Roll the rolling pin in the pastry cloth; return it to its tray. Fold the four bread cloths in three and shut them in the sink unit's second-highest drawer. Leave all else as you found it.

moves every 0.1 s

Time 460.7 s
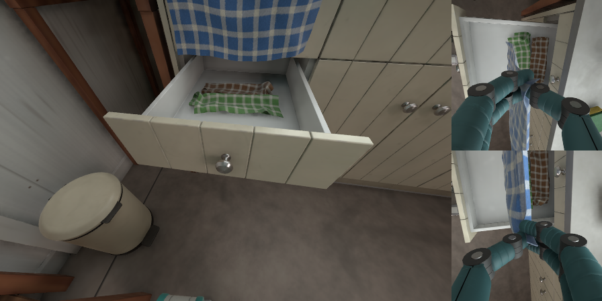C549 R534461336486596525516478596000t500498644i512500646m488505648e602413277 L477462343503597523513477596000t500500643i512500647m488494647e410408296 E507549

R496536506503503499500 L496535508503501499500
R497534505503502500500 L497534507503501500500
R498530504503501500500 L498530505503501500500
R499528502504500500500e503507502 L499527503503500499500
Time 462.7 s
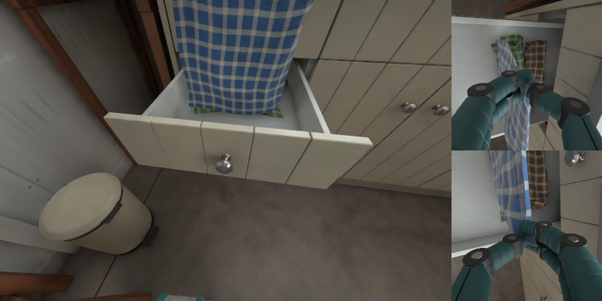C549 R533499341490591539520463591000t500498644i512500645m488505648e603426284 L476500349505593537513463592000t500500643i512499647m488494647e407422303 E507549

hold
R501500501 L500500501
R501500503 L500501503
R501501505 L500501505
R501502506e498499501 L501501506
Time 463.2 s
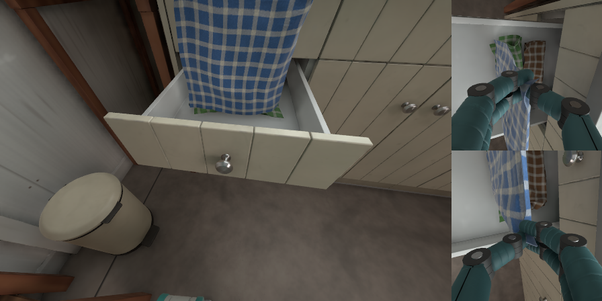C549 R533499343489591539520463591000t500498644i512500645m488505648e603427285 L476500351505593537513463592000t500500643i512499647m488494647e408422303 E507549

R501502506e498499501 L501502506
R501501504e499500501 L500502504
R500503500499500501500e501501500 L500503500500501501500
R500505496 L499505496499501501500
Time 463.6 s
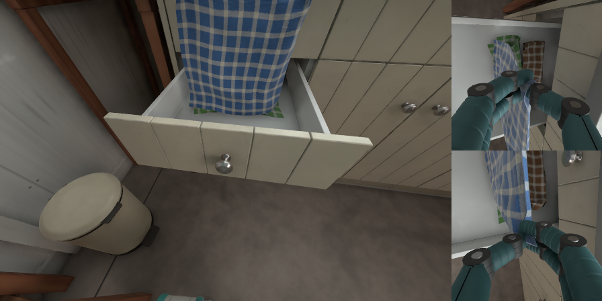C549 R533500344489592539520464591000t500498644i512500645m488505648e602426285 L477501352505593537514463592000t500500643i512499647m488494647e409423304 E507549

R500506493499500500500 L498507493
R499506492499500500500 L498506492499500500500
R498509490498500500500 L498509490498500500500
R498512488 L498511488
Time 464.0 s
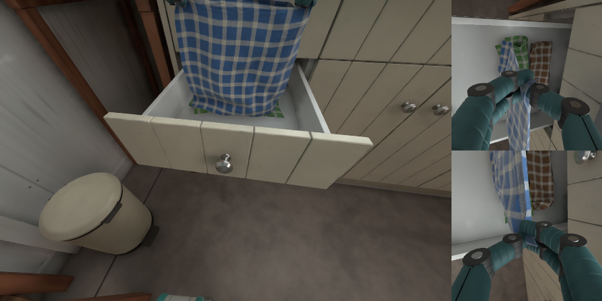C549 R532504340489592537520466592000t500498644i512500645m488505648e602427285 L476505348505594534514465593000t500500643i512499647m488494647e408424304 E507549

R498513487498500500500 L498513488498500500500e500500500
R499513487498500501500 L498514487498500501500e501501501
R499513487498499500500 L498513487498500501500
R498514487498499500500 L498514487498500500500
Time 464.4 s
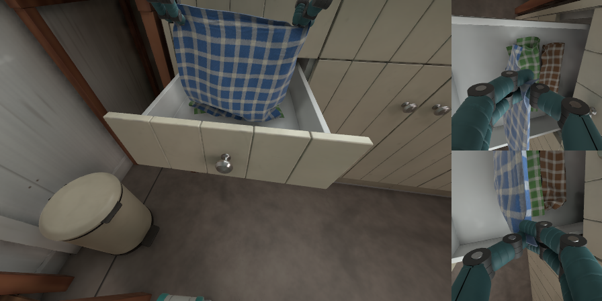C549 R532510334488593534519468593000t500498644i512500645m488505648e603430285 L475510342504595532514468594000t500500643i512499647m488494647e408425305 E507549

R497514487498500500500 L497514487498500500500
R498514487498500501500 L497514487497500500500
R499513487497499501500 L498513487497500500500
R499513487e498504502 L498513487498500501500
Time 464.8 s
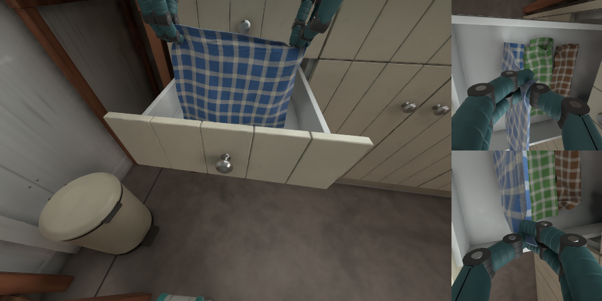C549 R531515329487594531519472594000t500498644i512500645m488505648e604432286 L474516337504596529514471595000t500500643i512499647m488494647e407427305 E507549

R498514486498500500500e499502502 L498513487498500501500
R498512487498500500500 L498513488498500500500
R499510490498500500500 L498510491498500500500
R499507494 L498507494
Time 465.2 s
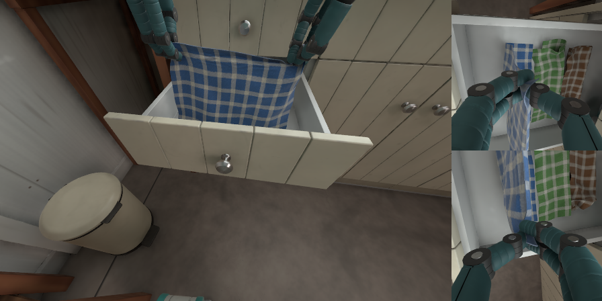C549 R530521323487595528519474595000t500498644i512500645m488505648e603434287 L474522332504596526514474595000t500500643i512499647m488494647e407430306 E507549

R500504497 L499503497
L500501498
hold
L500500500
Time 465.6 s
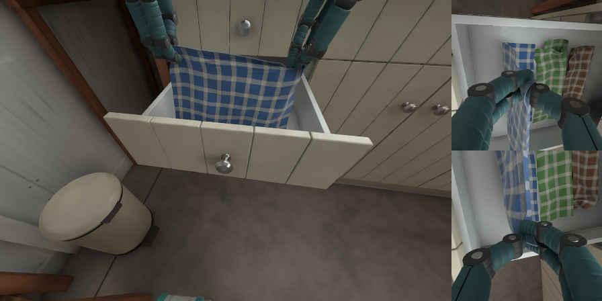C549 R530521323487595528519474595000t500498644i512500645m488505648e603435287 L474522331504597526514474596000t500500643i512499647m488494647e407430306 E507549

hold
hold
hold
hold
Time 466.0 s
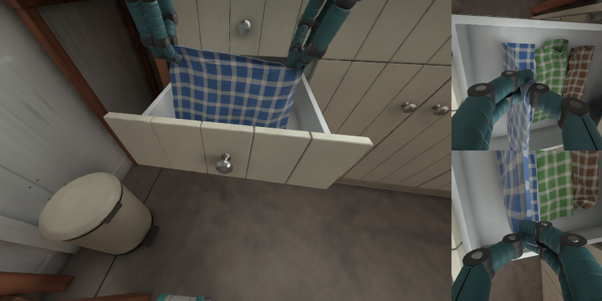C549 R530521323487595528519474595000t500498644i512500645m488505648e603435287 L474522331504597526514474596000t500500643i512499647m488494647e407430306 E507549

hold
hold
R500502502 L500502503
R501505505501500500500 L500505505501501500500
R502509509502500499500 L501509508502501500500
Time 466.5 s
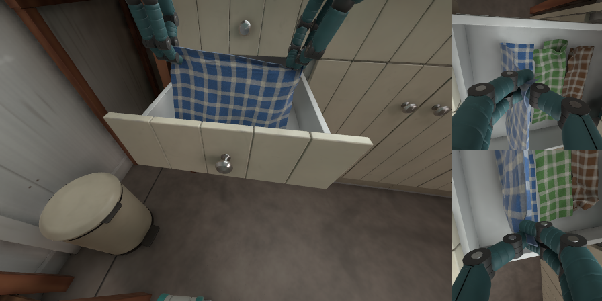C549 R530522324487595529519474595000t500498644i512500645m488505648e603436288 L474523332504596526514473595000t500500643i512499647m488494647e407431307 E507549

R502511511503500499500 L502511511503500499500e506505504
R502512512503501499500 L502512512504500499500
R502512513504501499500 L501512512504500500500
R502511512504500500500 L501512512503500500500
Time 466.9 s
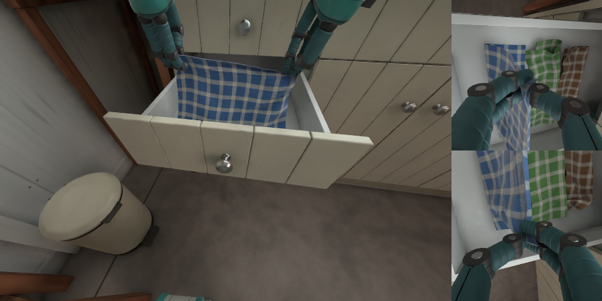C549 R531527329489594533519469593000t500498644i512500645m488505648e601439290 L474528337504595531514468594000t500500643i512499647m488494647e410434309 E507549

R502512512503500500500 L502512512503500499500
R502511512503501499500 L502511511503500499500
R502511511503501499500 L501510510503501500500
R502510510e497506503 L501510510503501500500
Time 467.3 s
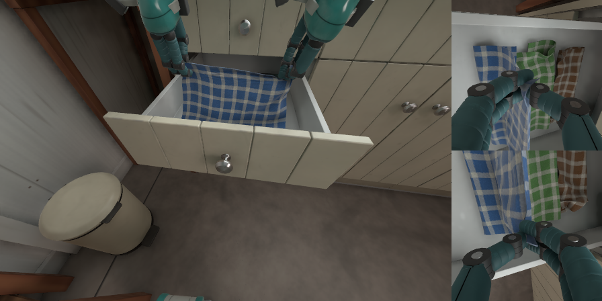C549 R532532335490592538520465592000t500498644i512500645m488505648e600443291 L475533343505593535514464592000t500500643i512499647m488494647e411438310 E507549

R502510510502500500500e496505503 L502510510502500499500
R502510510503500500500e496506503 L501510511503500499500
R502511510503501499500 L501510510503500500500
R502510510503501499500 L501511509502500500500
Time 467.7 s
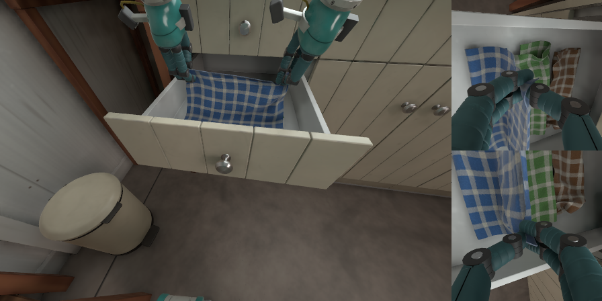C549 R532537339490591541520462590000t500498644i512500645m488505648e598446293 L476538347505592539514461591000t500500643i512499647m488494647e413441312 E507549

R502509511503500500500 L502509510502500499500
R501508508502500500500 L501507508502500499500
R501505505 L501505505502500500500
hold
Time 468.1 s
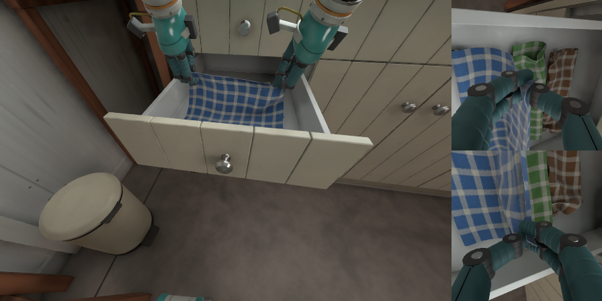C549 R533540343491590543520459589000t500498644i512500645m488505648e598449293 L476541351506591541513458590000t500500643i512499647m488494647e414444313 E507549

hold
R500500500
hold
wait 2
R501501502 L500501502
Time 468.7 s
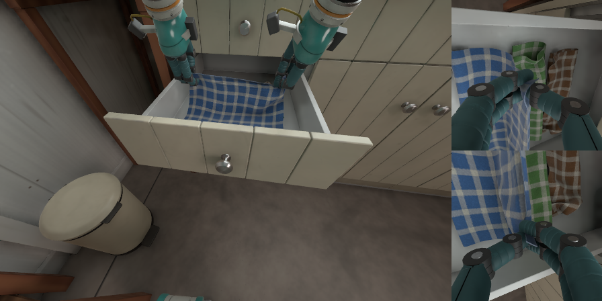C549 R533540343491590544520459589000t500498644i512500645m488505648e598449293 L476541351506591542513458590000t500500643i512499647m488494647e414445313 E507549

R501502503 L500502503
R501504504501500500500 L500503503e503499501
R501505504 L500504503
R501507502 L500506501501500499500
